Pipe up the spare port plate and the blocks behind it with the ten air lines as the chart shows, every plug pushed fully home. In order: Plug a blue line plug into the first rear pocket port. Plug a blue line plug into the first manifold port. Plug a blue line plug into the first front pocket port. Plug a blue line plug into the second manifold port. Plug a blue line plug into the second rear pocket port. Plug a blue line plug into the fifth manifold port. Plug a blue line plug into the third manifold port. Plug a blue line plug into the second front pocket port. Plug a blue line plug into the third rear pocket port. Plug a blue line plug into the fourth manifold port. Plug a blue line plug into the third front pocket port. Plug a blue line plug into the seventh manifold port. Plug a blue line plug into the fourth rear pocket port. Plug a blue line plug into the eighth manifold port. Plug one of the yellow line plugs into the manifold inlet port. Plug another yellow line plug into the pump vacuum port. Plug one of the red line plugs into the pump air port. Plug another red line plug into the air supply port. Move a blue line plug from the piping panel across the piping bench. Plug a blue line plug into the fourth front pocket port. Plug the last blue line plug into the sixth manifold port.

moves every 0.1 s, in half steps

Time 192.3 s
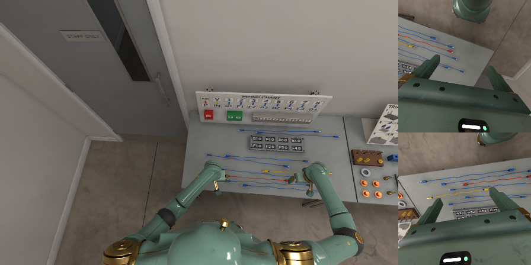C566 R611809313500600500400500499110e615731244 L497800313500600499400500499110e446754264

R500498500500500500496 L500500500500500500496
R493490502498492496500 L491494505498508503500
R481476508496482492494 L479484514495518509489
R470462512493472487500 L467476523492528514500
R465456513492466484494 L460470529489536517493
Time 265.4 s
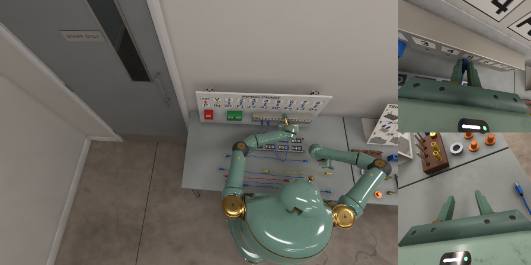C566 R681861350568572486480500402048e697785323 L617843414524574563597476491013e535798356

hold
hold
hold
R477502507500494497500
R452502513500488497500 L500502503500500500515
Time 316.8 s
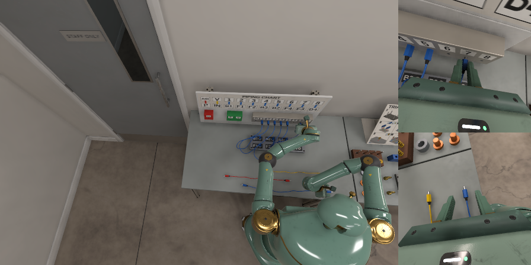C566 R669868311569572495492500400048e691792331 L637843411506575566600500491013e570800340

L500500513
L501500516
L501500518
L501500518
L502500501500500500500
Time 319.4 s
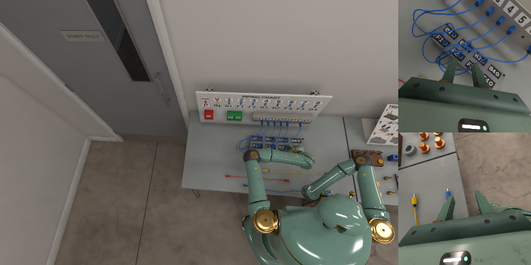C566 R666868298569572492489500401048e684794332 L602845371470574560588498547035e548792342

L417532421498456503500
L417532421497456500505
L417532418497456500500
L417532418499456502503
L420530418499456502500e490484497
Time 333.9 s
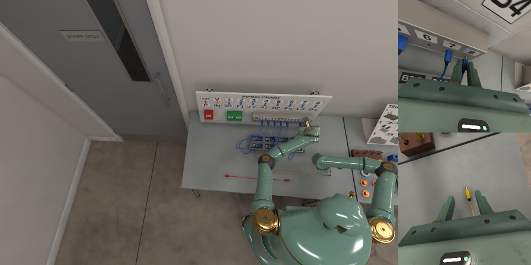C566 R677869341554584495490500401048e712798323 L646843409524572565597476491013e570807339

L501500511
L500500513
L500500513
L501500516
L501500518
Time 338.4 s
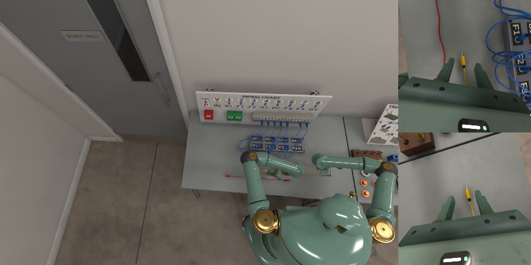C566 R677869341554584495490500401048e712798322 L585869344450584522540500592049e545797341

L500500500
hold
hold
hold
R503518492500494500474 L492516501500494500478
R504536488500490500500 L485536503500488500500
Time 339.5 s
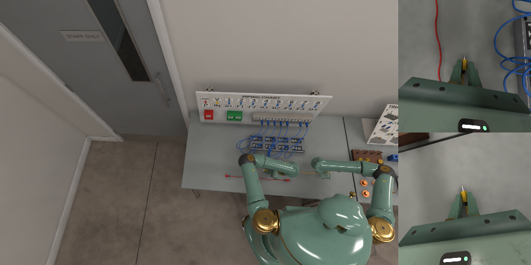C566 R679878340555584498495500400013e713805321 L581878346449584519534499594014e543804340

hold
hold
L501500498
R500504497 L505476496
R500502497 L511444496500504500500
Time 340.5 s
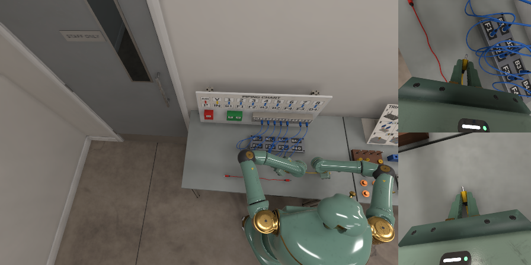C566 R679877339554584497495500400013e713805321 L587853350460584537567500574013e541790341

R486448499500496500500 L515440529502554501500e465498493
R471432505500480500500 L515442529502554501500e459512491
R457432510500464500500 L516448528502556501500
R453446512498452499500 L517454533500556500500
R455462513498448499500e483494509 L516462538501554498500
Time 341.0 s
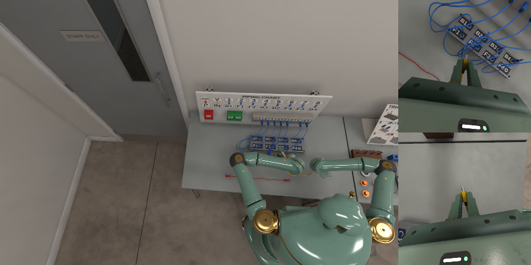C566 R669861342553584513525500403013e709794324 L592839359484584551595500530013e530794338

R453470515500446500500 L517478546503554500500
R453472515500446500500 L515496552503552500500
R453472515500446500500 L510508549503542500500
R452474513500446500500 L506512538503532500500
R451474510502444501500e500528497 L504508521501518498500
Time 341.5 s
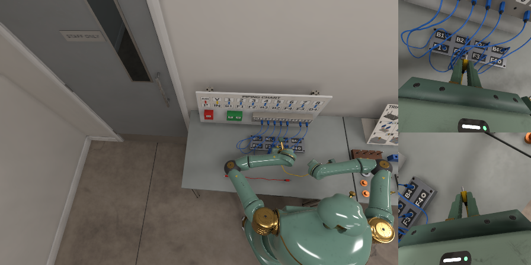C566 R656854346540584538569499428013e706796326 L595839371504584554600500491013e524810333

R451472510500444503500
R453472512500446500500e502520497 L501502498500500500500
R451474510500446500500e500516497
R448474508502446501500 L500500500
R451474508500448503500
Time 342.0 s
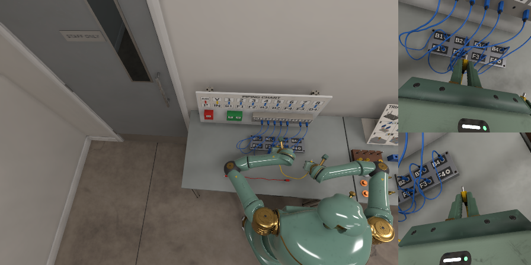C566 R642846349516584552596500472013e706803325 L595840371505584554600500491013e523812332

R462478506499458502500
R474484505500470500500
R483492502502482501500
R493498499502494501500
R501500498
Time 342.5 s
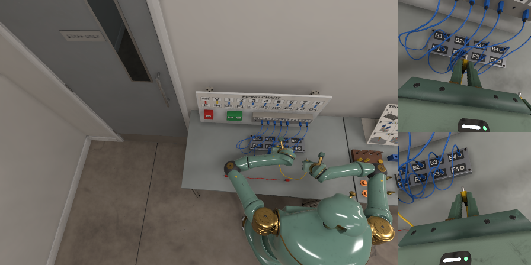C566 R637844350505584554600500491013e706808323 L595840371505584554600500491013e523812332

hold
hold
hold
B500502500
B501510500
B503520500
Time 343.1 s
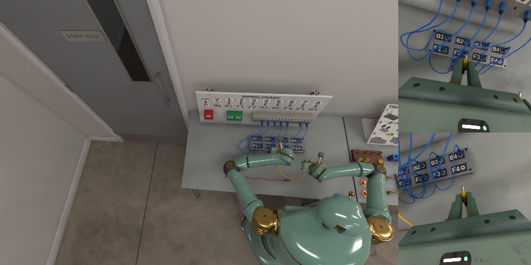C566 R635844350505584554600501491013e704807324 L593839372505584554600500491013e521811333

B505530499
B506539499
B507547499
B508553499
B509558499
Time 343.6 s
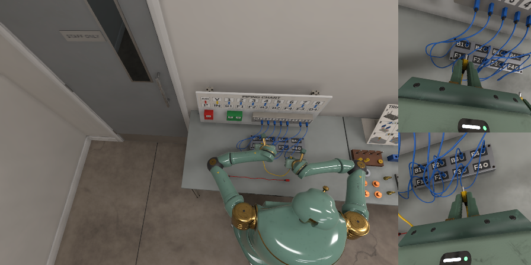C566 R611844356505584554600500490013e683807329 L569840378505584554600500490013e500811338

B509561499
B509562498
B509561498
B508557499
B508552499
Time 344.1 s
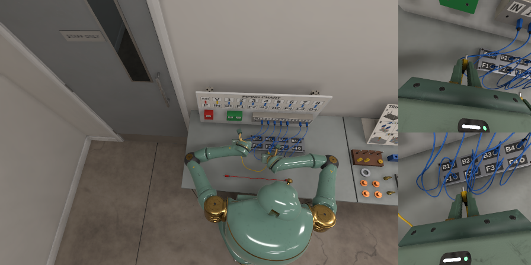C566 R579844363506584554599500490013e651807336 L537840385506584554599500490013e468812346

B507546499
B505538499
B504528500
B503517500
B501507500
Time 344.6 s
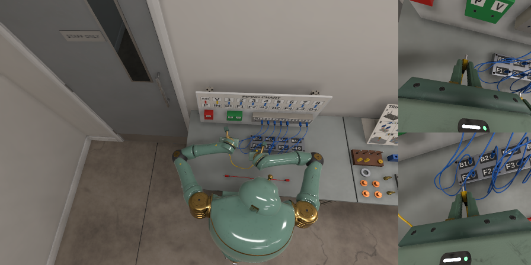C566 R564844367506584554599500489013e633807340 L522840389506584554599500490013e450812351

hold
hold
hold
hold
hold
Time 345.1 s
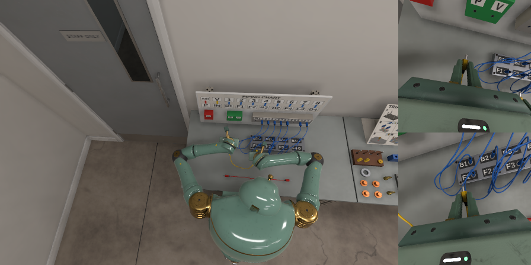C566 R564844367506584554599500489013e633807340 L522840389506584554599500490013e450812351

hold
R500498526
R503496555
R505496582500498500500
R505494598
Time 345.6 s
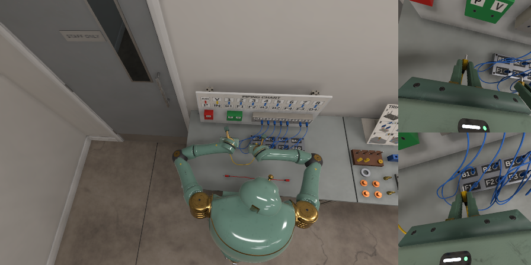C566 R565843381506584553599499490013e632810340 L522840389506584554599500490013e450812351

R506494600502498501500
R505496595
R507498586
R507500576
R505500562
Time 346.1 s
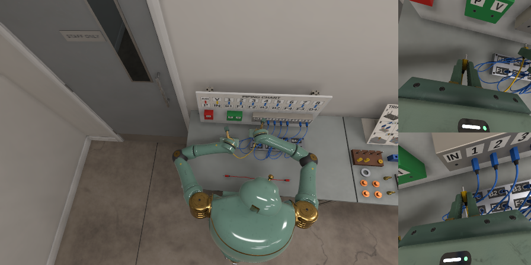C566 R567843404506585553600500490013e627812341 L522840389506584554599500490013e450811351

R502500547
R502498527
R500498513
hold
hold
hold
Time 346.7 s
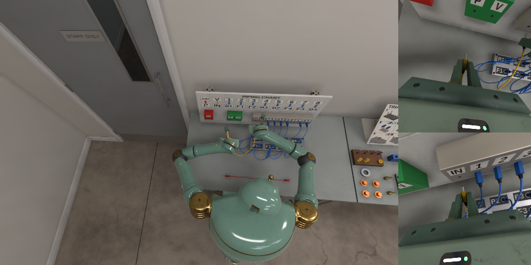C566 R567843410505584554600500490013e624812342 L522840389506584554599500490013e450812351

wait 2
R500498500
R500494500
R500490500
R499490502
R499492504
R501496506
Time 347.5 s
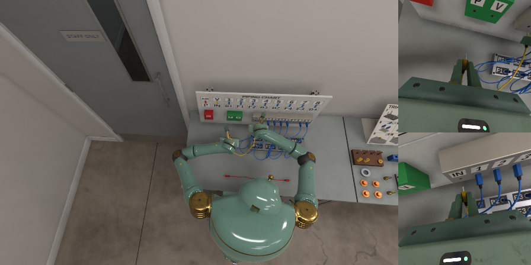C566 R567842411505584554600500490013e624811343 L522840389506584554599500490013e450812351

R501498508
R500498510
R500498510
R501498508
R501498508
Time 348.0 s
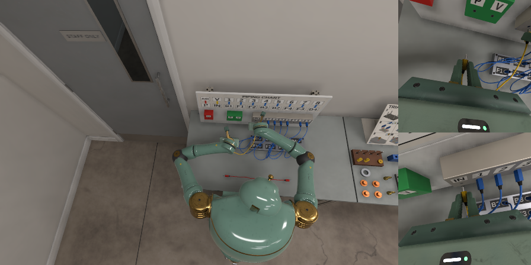C566 R567842413505584554600500490013e623810343 L522840389506584554599500490013e450812351

R500498510502498501500
R500498510
R503498510
R503498510
R501496511
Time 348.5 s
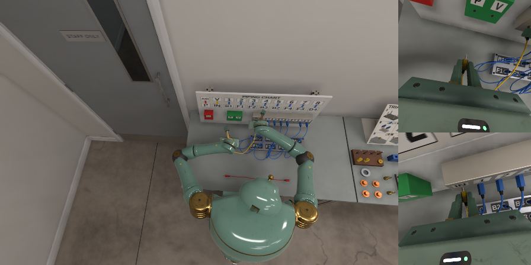C566 R567842416504584554600500491013e622810344 L522840389506584554599500490013e450812351

R501496511
R503496512
R502496514
R502496517
R503496520
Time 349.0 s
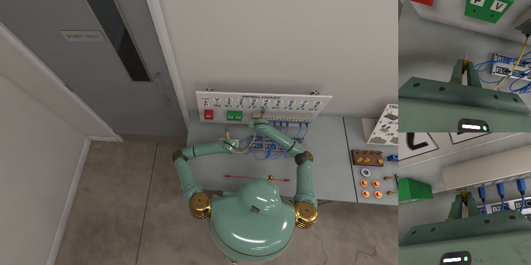C566 R568842418504585553600500491013e620809344 L522839389506584554599500490013e450811351

R502496517
R500500500500500500500
hold
hold
hold
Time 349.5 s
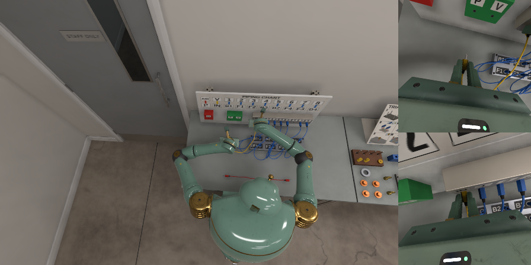C566 R568842418504585553600500491013e620809344 L522840389506584554599500490013e450812351

hold
hold
hold
R499500502500500500514
R499500502500500500510
R500496497 L503500502
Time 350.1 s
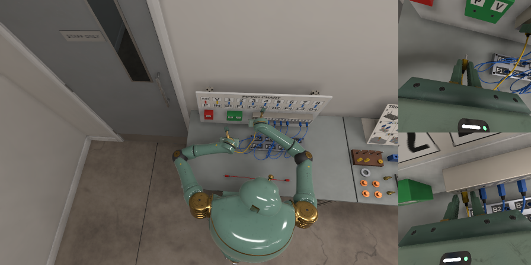C566 R567842419504585553600500491023e620809344 L522840389506584554599500490013e450812351

R499476484 L521502512
R502456468 L544506524
R509446446500510500500 L561510542500498500500
R519444426500522500500 L564512555
R533464412498534499500 L548510562
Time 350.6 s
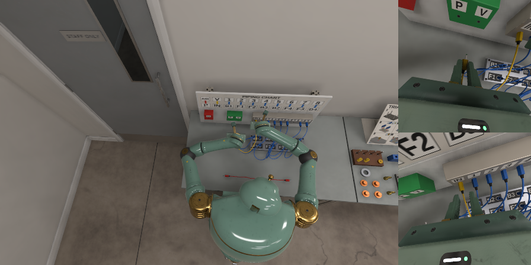C566 R569831407508584553599501484023e625804344 L534842398505584553600500491013e463813355

R546486404498546499500 L527506566
R551496401498552499500 L513504558
R554500398498554499500 L507502546
R557508397497554498500 L501500528
R558516398497556498503 L500498513
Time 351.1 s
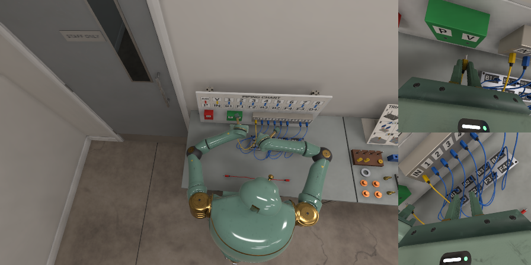C566 R583830381530584545582501442023e636788341 L538844412505584554600500491013e470813356

R557524400497556498500
R555534403497556498506
R552544406497554498500
R553550409498554499505
R550556412498552499500e516500492
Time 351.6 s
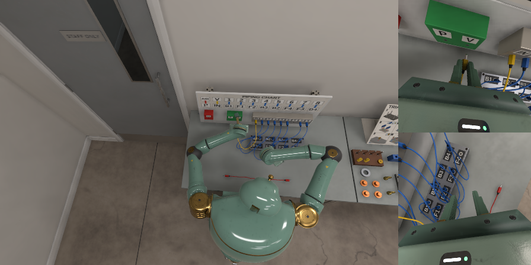C566 R597840356548584525544501410037e640775337 L538844413505584554600500491013e470813356

R549562417498550499506e518520493
R547568420498550499500
R544568423498548499506
R542566426498544499500
R536564434500540500500
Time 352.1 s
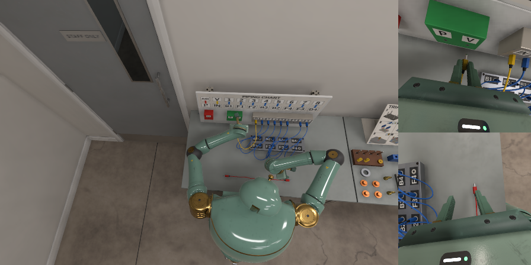C566 R610859335555584501501501400048e645782335 L538844413505584554600500491013e470813356

R524558456500526500500
R512546479498512499500e512544494
R502526491e507528498
Re503508500
hold
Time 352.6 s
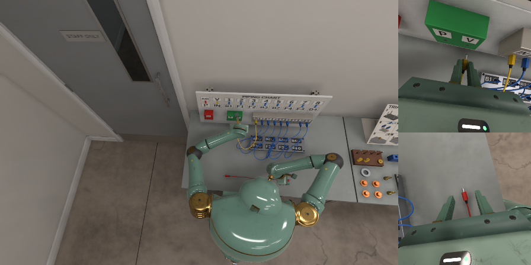C566 R613869329554584494488500401048e648791333 L538844413505584554600500491013e470813356

hold
L499498502500498500500
R500500500 L496496502499498502500
L496496505497498500500
L498496509
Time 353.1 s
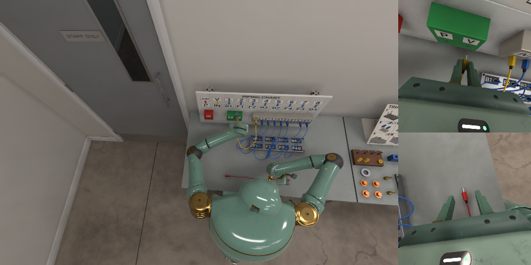C566 R613869329554584494488500401048e648791333 L538843413504585553600500492013e471812356

L500498510
L501498508
L500498510
L500498510
L503498510
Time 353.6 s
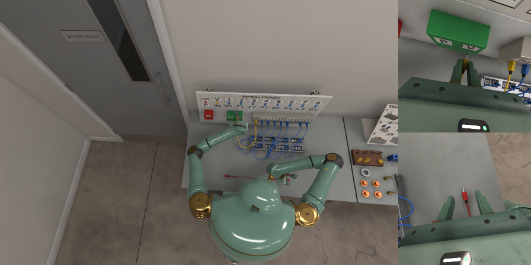C566 R613869329554584494488500401048e648791333 L538843416504585553600500492013e472812357

L503498510
L500498510
L500498510
L500498510
L499500512
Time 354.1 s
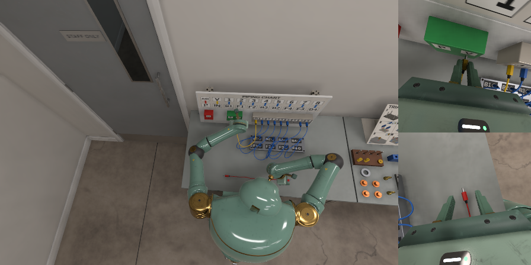C566 R613869329554584494488500401048e648791333 L538843419505585553600500492013e473811357

L500500513
L500500513
L501500516
L501500518
L500500520
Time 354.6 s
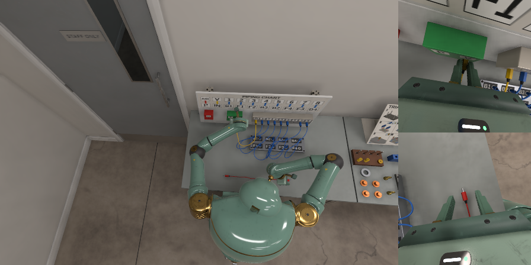C566 R613869328554584494488500401048e648791333 L538843421504585552600500492013e475810357

L499500502500500500500
L499500502503500500500
hold
hold
hold
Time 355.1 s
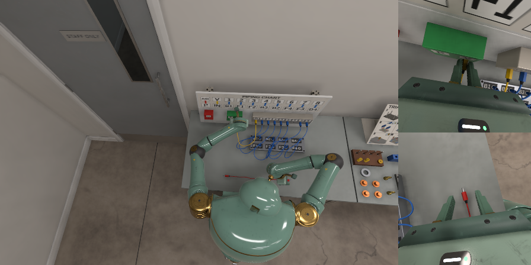C566 R613869329554584494488500401048e648791333 L539843421504585552600500492013e475811357

hold
L499500502503498500500
L499500502503498500515
L499500502503500500509
hold
hold
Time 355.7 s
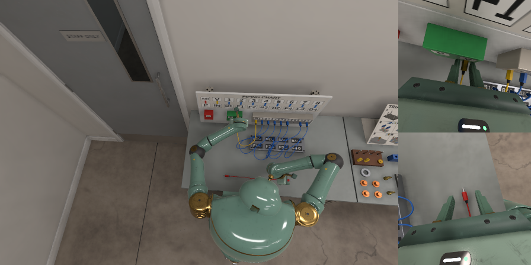C566 R613869329554584494488500401048e648791333 L538843422504585553600500492022e474811357

L500496497
L498480486
L496460472500498500500
L492452448500492500500
L488458427500484500505
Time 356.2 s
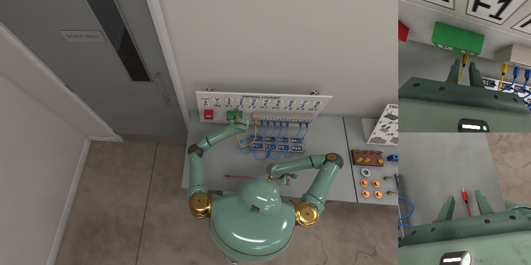C566 R613869329554584494488500401048e648791333 L538836415503584554600499495022e472808358

L482490415499470502500
L476522410499460502504
L475538408499456502500
L475544405499454502504
L475544405500454500500
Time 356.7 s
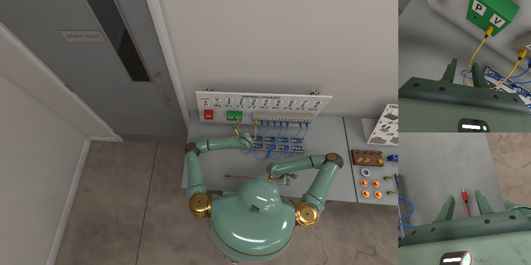C566 R613869329554584494488500401048e648791333 L532841391485584552596499529035e469803358

L475544405498454499503
L475544405497454500500
L475544405496454502504
L473542404499454502500
L473542404499454502503e546470503
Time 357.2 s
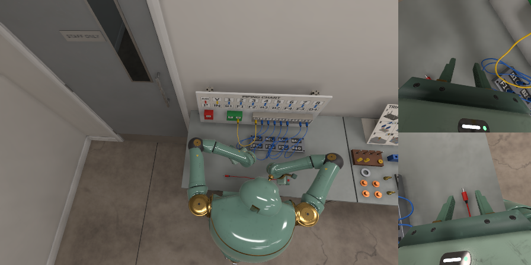C566 R613869329554584494488500401048e648791333 L525852366465584543576498565042e477790360

L473542404497454500500e548484500
L475542402497454500503e546490500
L478542407499456502500e544504499
L480542418499462502500
L486542446498474499500
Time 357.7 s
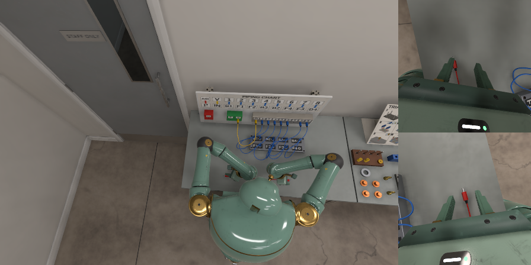C566 R613869329554584494488500401048e648791333 L519864341451583526544498590048e489789360

L494536475498488499500
L499524492
L501510496500498500500
L500502497
hold
